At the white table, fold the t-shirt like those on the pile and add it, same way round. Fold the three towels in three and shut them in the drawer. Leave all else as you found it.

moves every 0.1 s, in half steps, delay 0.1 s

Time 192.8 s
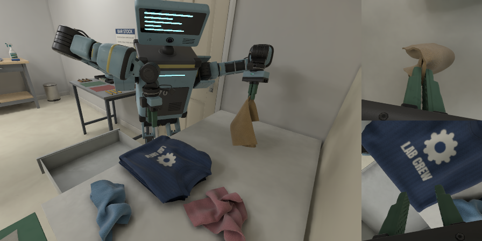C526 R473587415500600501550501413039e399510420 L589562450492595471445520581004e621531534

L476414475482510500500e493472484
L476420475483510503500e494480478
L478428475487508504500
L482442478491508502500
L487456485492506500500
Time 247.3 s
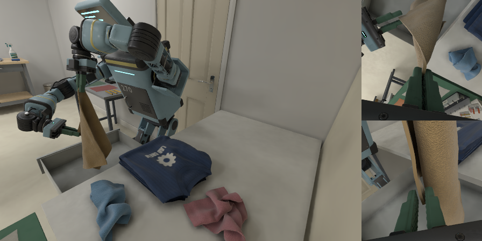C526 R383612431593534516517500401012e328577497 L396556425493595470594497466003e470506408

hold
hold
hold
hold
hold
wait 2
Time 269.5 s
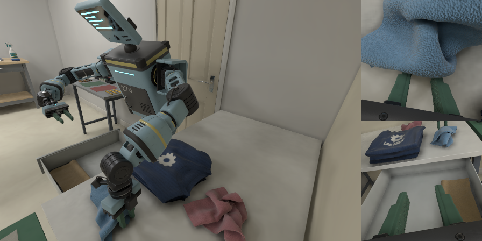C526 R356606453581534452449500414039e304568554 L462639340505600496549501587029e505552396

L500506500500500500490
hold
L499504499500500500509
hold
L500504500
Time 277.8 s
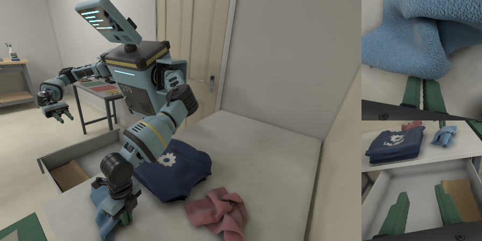C526 R356606453581534452449500414039e304568554 L462639340504600497548501587006e504552396

L514476492497502491500
L517456489495502489500
L516442491495500489500
L507430493493500490500
L501426499492500491500
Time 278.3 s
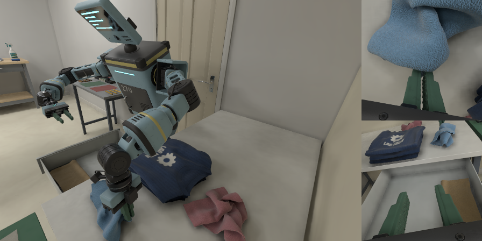C526 R356606453581534452449500414039e304568554 L466629338512599493549500587005e506548396

L494424503492502494500
L489424505492502497500
L487426507490502498500
L486426508490502498500e514464509
L484426509490502498500e507460507
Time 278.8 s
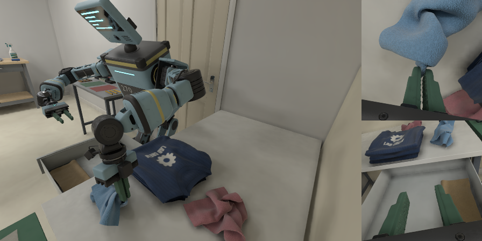C526 R356606453581534452449500414039e304568554 L464608339516597484551506586005e511538398

L483426511490502498500
L481428512492504500500
L481428512493504501500
L478428512493502501500
L477428514490502501500
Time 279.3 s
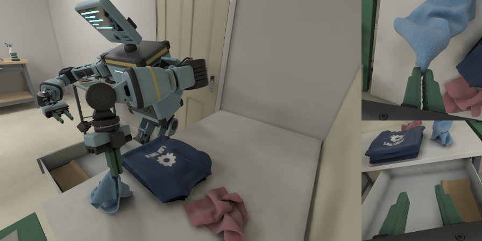C526 R356606453581534452449500414039e304568554 L459588343515596475553513584005e513529401

L474428516490502501500
L474430519492502500500
L470432520493504501500e488464508
L470432520493504501500
L470432523491502503500
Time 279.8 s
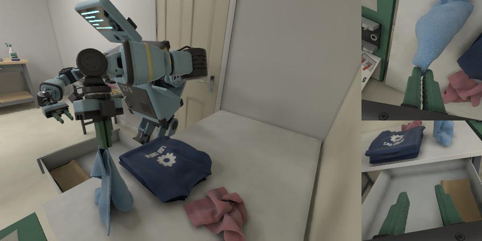C526 R356606453581534452449500414039e304568554 L452569347513593467555521581005e512522403

L465434525491502503500
L464438526493504501500
L463438527493506504500
L463438527494506506500
L462438530494506506500
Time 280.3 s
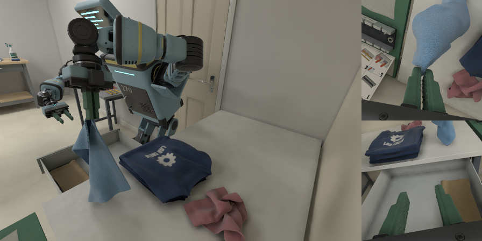C526 R356606453581534452449500414039e304568554 L442551355509591460557528577005e509514405

L461442532494506506500
L457446533496506507500e483468514
L452452537496506507500
L451456541496506507500
L448470547498506507500
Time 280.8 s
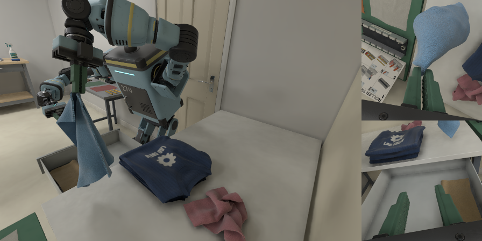C526 R356606453581534452449500414039e304568554 L431537364502589455559535572005e503506408

L445482550500506506500
L445494552501506504500
L443500554503506503500
L443500554e459482509
L445500555501504501500e459480512
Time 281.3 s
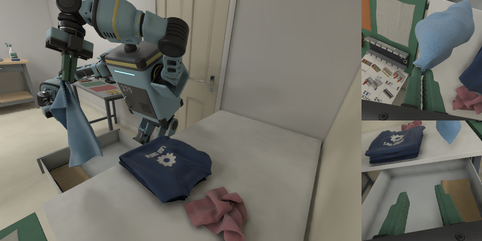C526 R356606453581534452449500414039e304568554 L416533378496590456562537569005e495502409

L446500557501504501500e459482512
L449500560501504501500
L452500560501504501500
L457504563503504500500
L462512564503504497500
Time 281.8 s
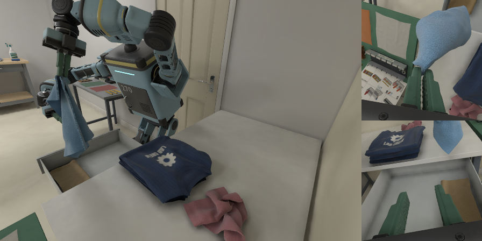C526 R356606453581534452449500414039e304568554 L402534394493590457564537568005e483497412

L466520566503504497500
L471524563504504496500e466492513
L479524559504504496500e471492513
L485522548504502496500
L489518535504502496500
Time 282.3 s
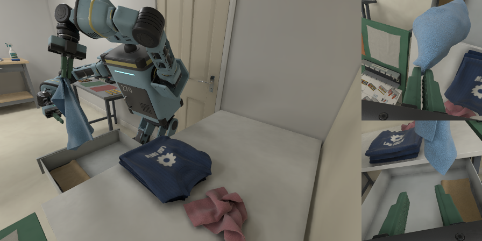C526 R356606453581534452449500414039e304568554 L395539411495592460567532566005e473495416

L495510518
hold
L500500500501500501500
hold
hold
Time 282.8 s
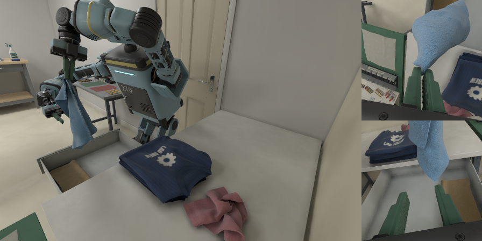C526 R356606453581534452449500414039e304568554 L394541414496592462568530567005e470495416

hold
hold
hold
hold
hold
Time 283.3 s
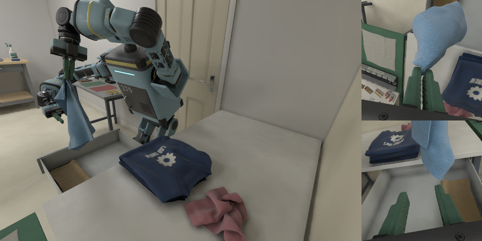C526 R356606453581534452449500414039e304568554 L394541414496592462568530567005e470495416

hold
hold
hold
hold
hold
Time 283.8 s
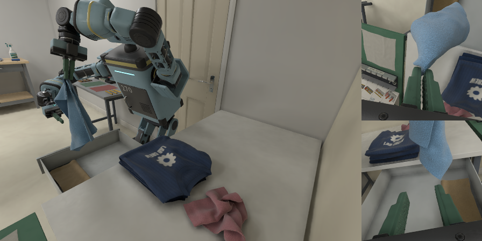C526 R356606453581534452449500414039e304568554 L394541414496592462568530567005e470495416

hold
hold
hold
hold
hold
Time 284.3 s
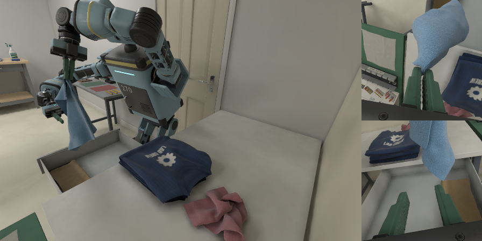C526 R356606453581534452449500414039e304568554 L394541414496592462568530567005e470495416

hold
hold
hold
hold
hold
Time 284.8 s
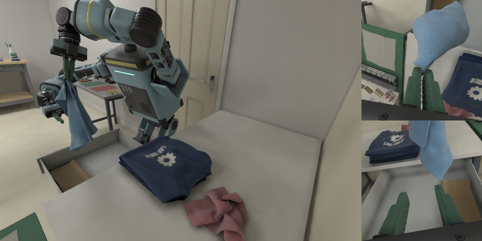C526 R356606453581534452449500414039e304568554 L394541414496592462568530567005e470495416

hold
hold
hold
hold
hold
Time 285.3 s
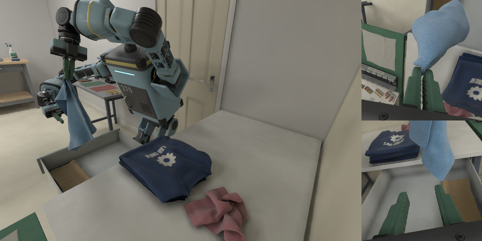C526 R356606453581534452449500414039e304568554 L394541414496592462568530567005e470495416

hold
hold
hold
hold
hold
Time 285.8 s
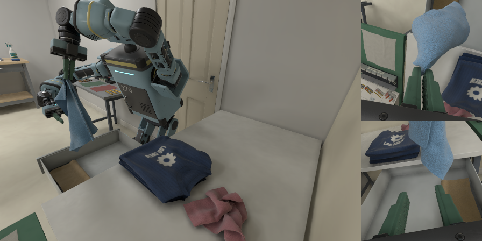C526 R356606453581534452449500414039e304568554 L394541414496592462568530567005e470495416

hold
hold
hold
hold
hold
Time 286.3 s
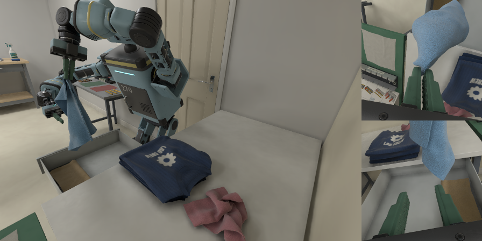C526 R356606453581534452449500414039e304568554 L394541414496592462568530567005e470495416

hold
hold
hold
hold
hold
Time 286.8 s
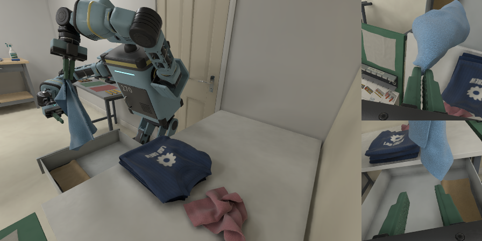C526 R356606453581534452449500414039e304568554 L394541414496592462568530567005e470495416

hold
hold
hold
hold
hold
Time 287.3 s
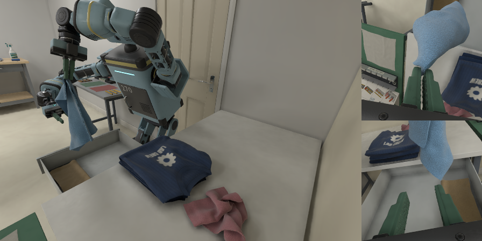C526 R356606453581534452449500414039e304568554 L394541414496592462568530567005e470495416

hold
hold
hold
hold
hold
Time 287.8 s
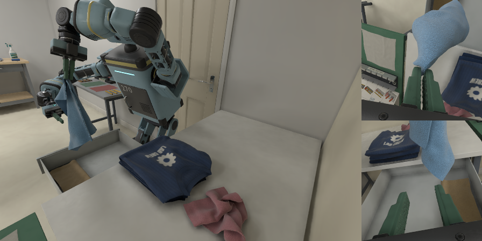C526 R356606453581534452449500414039e304568554 L394541414496592462568530567005e470495416

hold
hold
hold
hold
hold
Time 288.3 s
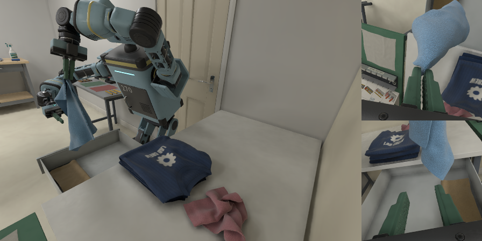C526 R356606453581534452449500414039e304568554 L394541414496592462568530567005e470495416

hold
hold
hold
hold
hold
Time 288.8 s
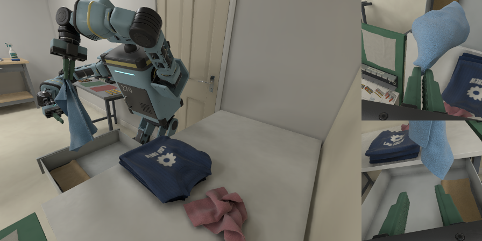C526 R356606453581534452449500414039e304568554 L394541414496592462568530567005e470495416

hold
hold
hold
hold
hold
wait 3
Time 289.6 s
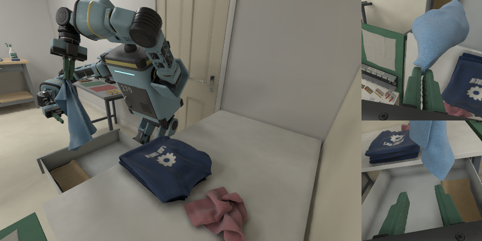C526 R356606453581534452449500414039e304568554 L394541414496592462568530567005e470495416

hold
hold
hold
hold
hold
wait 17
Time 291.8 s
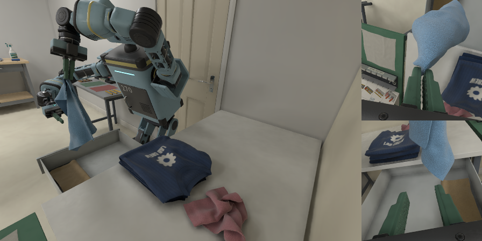C526 R356606453581534452449500414039e304568554 L394541414496592462568530567005e470495416

hold
hold
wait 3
B499500500
B491501500
B476502500
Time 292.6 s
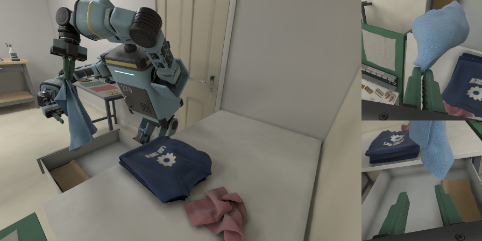C526 R356606453581534452449500414039e304568554 L394541414496592462568530567005e470495416

L506496506 B461503501
B450504501
B447505501
B452504500
B464503500
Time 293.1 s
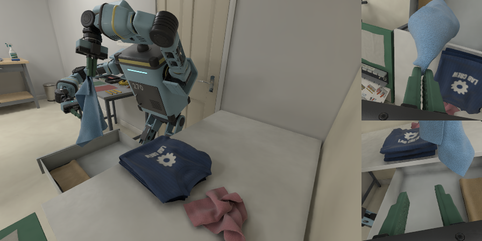C526 R372606471581534452449500414039e318568569 L409541433496592462568531567005e484495432

B481502500
hold
hold
hold
hold
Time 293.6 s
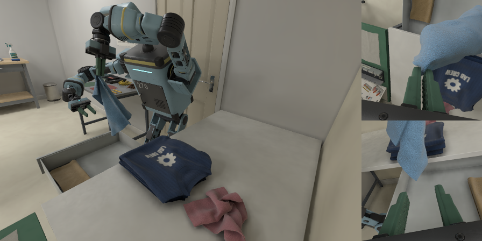C526 R375606476581534452449500414039e324568577 L413541437496592462568530567005e491495440

hold
hold
hold
hold
hold
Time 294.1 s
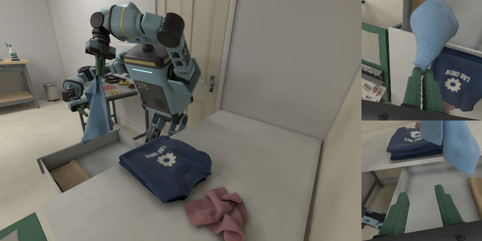C526 R376606476581534452449500414039e324568577 L413541438496592462568530567005e490495440

hold
hold
hold
R500486492497498497500
R502470482496498493500
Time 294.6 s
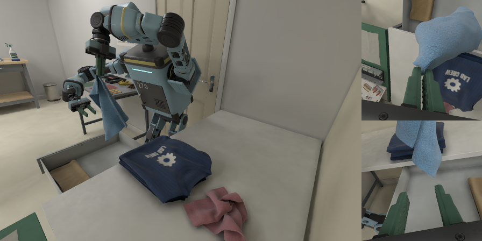C526 R376606476581534452449500414039e324568577 L414541438496592462568530567005e490495440

R503464477495496491500
R502464479495496491500
R501464477496496493500
R502466479496496493500
R502478487497498494500
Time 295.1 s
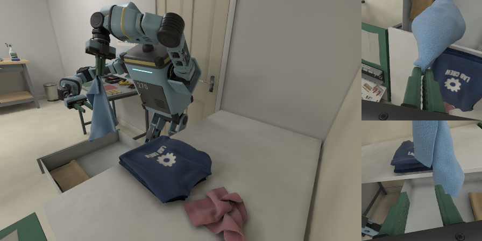C526 R376596470585526454453500412039e324569572 L414541438496592462568530567005e490495440

hold
hold
hold
hold
hold
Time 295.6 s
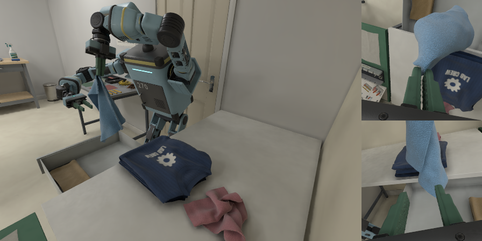C526 R376595469586524454453500412039e324569570 L414541438496592462568530567005e490495440

hold
hold
hold
hold
hold
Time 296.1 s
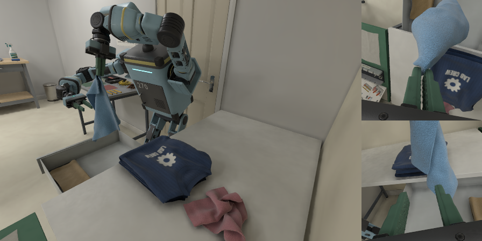C526 R376595469586524454453500412039e324569570 L414541438496592462568530567005e490495440

hold
hold
hold
hold
hold
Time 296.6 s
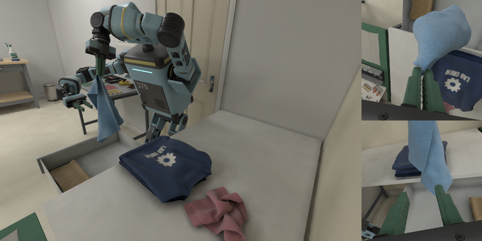C526 R376595469586524454453500412039e324569570 L414541438496592462568530567005e490495440

hold
hold
hold
hold
hold
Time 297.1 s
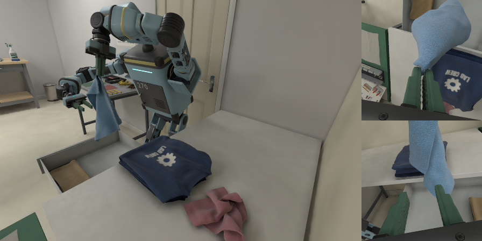C526 R376595469586524454453500412039e324569570 L414541438496592462568530567005e490495440

hold
hold
hold
hold
hold
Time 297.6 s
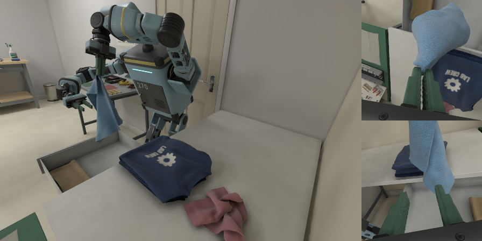C526 R376595469586524454453500412039e324569570 L414541438496592462568530567005e490495440

hold
hold
hold
hold
hold
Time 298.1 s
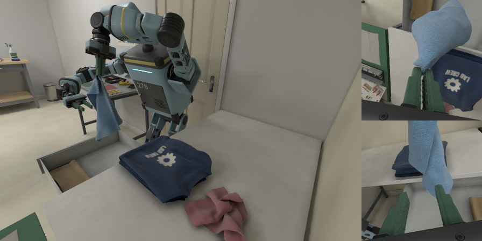C526 R376595469586524454453500412039e324569570 L414541438496592462568530567005e490495440

hold
hold
hold
hold
hold
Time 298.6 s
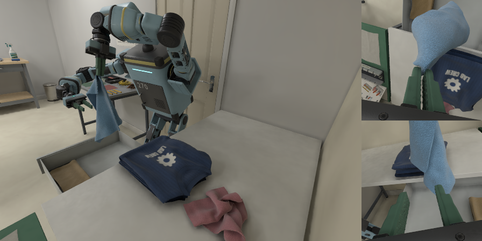C526 R376595469586524454453500412039e324569570 L414541438496592462568530567005e490495440

hold
hold
hold
hold
hold
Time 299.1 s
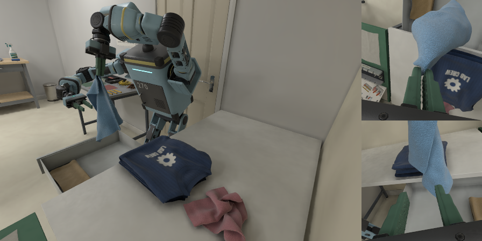C526 R376595469586524454453500412039e324569570 L414541438496592462568530567005e490495440

hold
hold
hold
hold
hold
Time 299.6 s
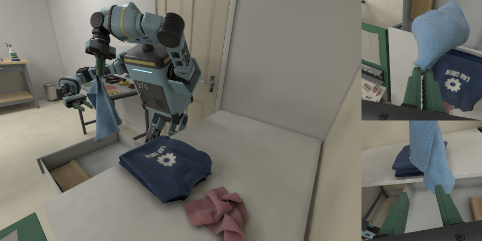C526 R376595469586524454453500412039e324569570 L414541438496592462568530567005e490495440

hold
hold
hold
hold
hold
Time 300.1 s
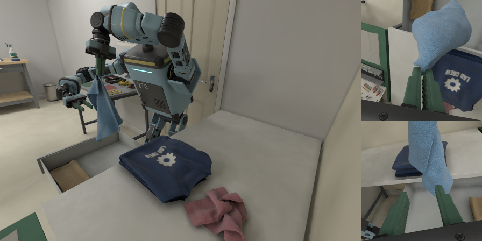C526 R376595469586524454453500412039e324569570 L414541438496592462568530567005e490495440

hold
hold
hold
hold
hold
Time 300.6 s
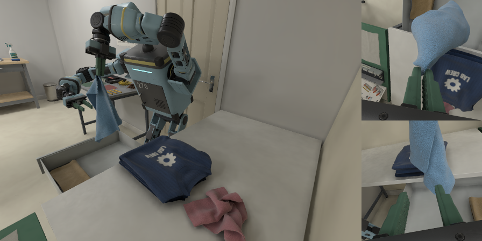C526 R376595469586524454453500412039e324569570 L414541438496592462568530567005e490495440

hold
hold
hold
hold
hold
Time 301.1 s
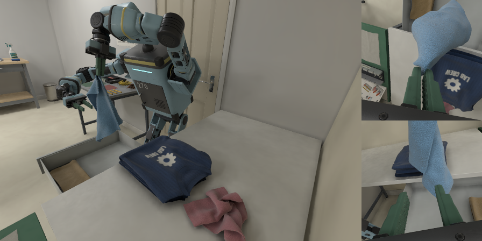C526 R376595469586524454453500412039e324569570 L414541438496592462568530567005e490495440

hold
hold
hold
hold
hold
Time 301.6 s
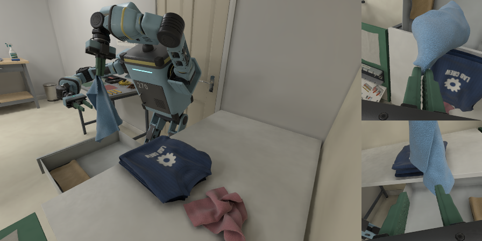C526 R376595469586524454453500412039e324569570 L414541438496592462568530567005e490495440

hold
hold
hold
hold
R501502499 L499500499500504500500
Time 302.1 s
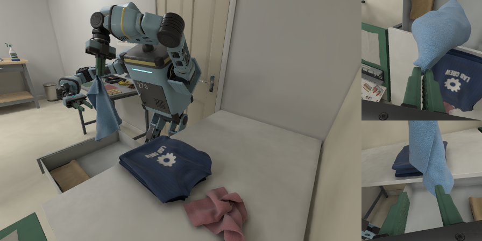C526 R376595469586524454453500412039e324569570 L414541438496592462568530567005e490495440

R503502497499500499500 L497500500500508500500
R506504495 L496500498500514500500
R507504493499500496500 L494500497500520500500
R509506492499500496500 L492500497500524500500
R512506492499500496500 L492500497500526500500
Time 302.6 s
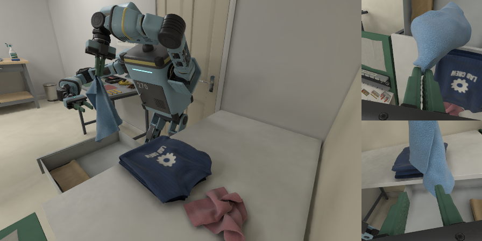C526 R378596468586522454453500412039e325571569 L412541437492592463576530558005e491496439

R513506490497500494500 L492500497500526500500
R510508490 L492500497500526503500
R510508490497500497500 L492500497501526501500
R513506490496498496500 L493500496500526500500
R513506490497498494500 L493500496500526500500
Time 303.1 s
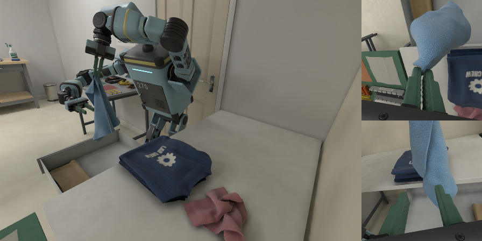C526 R381597465587518454453500412039e326574567 L410541436482592466587531538005e494499436

R510506490499500496500 L492500497500528500500
R510506490499500496500 L493500498500528500500
R510508490497500494500 L494500497500526500500
R512508492 L494500497500526500500e510508493
R512506492497498497500 L494500497503526500500
